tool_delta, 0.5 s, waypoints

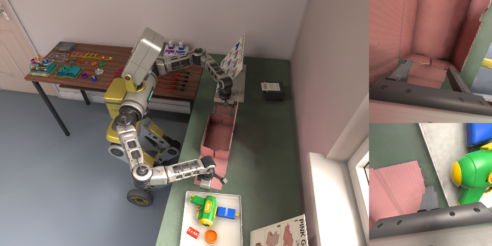R 55 1170 600, -1 100 -3, -26 -3 -96, 0. L 175 1086 1031, -2 99 -11, -97 1 26, 86. Base. Camera 1942, -4 75 66, 100 5 0

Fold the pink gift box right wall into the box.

R502488481500500500501 L497500521499499500501 B500500500
